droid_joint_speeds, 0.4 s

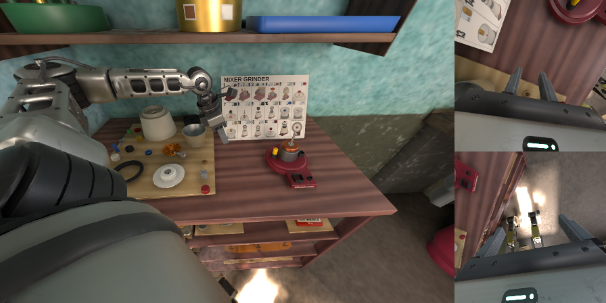R joints 119 42 -94 109 -64 97 -111, 377 -145 257, 0 0 -100, 0 -100 0, 110. L joints 117 81 -119 110 -85 68 -6, 430 363 109, 26 -17 -95, -55 -84 0, 35. Torso joints 375. Head 42 42. Camera 103 56 435, 56 50 -66, 66 -75 0

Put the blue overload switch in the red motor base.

[0.00, 0.00, 0.00, 0.00, 0.00, 0.00, 0.00, 0.00, 0.04, 0.55, 0.17, -0.03, -0.14, 0.56, -0.24, 0.68, 0.000, 0.00, 0.00]
